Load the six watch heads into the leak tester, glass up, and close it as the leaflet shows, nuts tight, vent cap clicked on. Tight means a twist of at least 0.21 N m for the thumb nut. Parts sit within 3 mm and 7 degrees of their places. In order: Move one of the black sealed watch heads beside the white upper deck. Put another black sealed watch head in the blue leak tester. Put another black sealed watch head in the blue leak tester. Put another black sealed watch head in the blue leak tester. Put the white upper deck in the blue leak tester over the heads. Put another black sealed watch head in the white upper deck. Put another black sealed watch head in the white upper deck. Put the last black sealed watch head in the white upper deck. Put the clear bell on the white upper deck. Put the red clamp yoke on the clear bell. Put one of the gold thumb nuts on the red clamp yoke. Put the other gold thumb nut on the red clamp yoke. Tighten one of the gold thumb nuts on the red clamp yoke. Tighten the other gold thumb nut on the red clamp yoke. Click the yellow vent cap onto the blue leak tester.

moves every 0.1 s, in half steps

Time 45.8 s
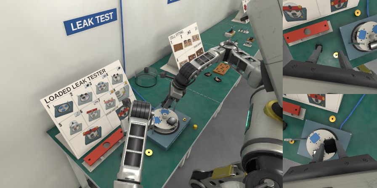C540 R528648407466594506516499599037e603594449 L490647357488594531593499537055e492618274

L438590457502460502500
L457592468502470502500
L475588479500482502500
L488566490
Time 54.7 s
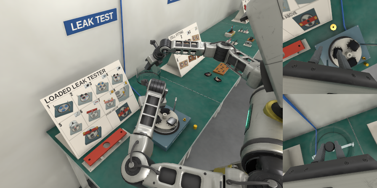C540 R508640483461583540571499571030e599595448 L504648393493594533598501518063e497618308

R518464410498474498500 L392508490498548498500
R518462410496474497500 L390520477498550498500
R518464410496474497500 L395522462500552500500
R520462410498472498500 L404522445502552500500
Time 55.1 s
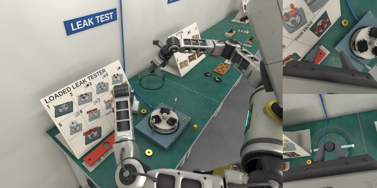C540 R512633465457585531558499582030e608592450 L483651388506595532599499484066e494614301

R520462410498472498500 L412522432504552501500
R518464410498474500500 L421520419506550501500e490504462
R517462412498474500500 L429524415506548499500
R520462410500474500500 L442538425504540499500
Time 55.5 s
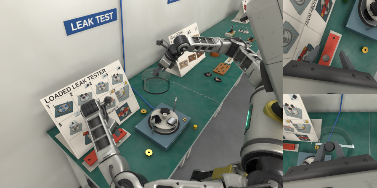C540 R516625443452585520538500593030e612590450 L464657369520593531584500446066e492615293

R520464410500474502500e508484499 L457550442504530501500
R517464412500474502500e502480498 L477548468502518500500
R518462410500472502500 L492534488
R518462410499472504500 L500518500
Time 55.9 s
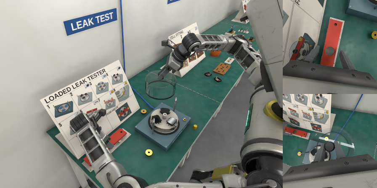C540 R520617424447584509518500598030e613586450 L459666363524593529577500437066e492617291

R520464410501474504500
R520470408501474504500
R520484410501474504500 L500500500
R516514418499476504500
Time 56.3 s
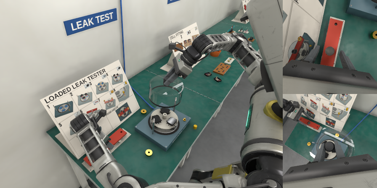C540 R525613404444583500498499600030e610584449 L459667363523593529578500437066e492617291

R514544431499480504500
R509564459500486502500e496522501
R505570481e500524502
R503554494
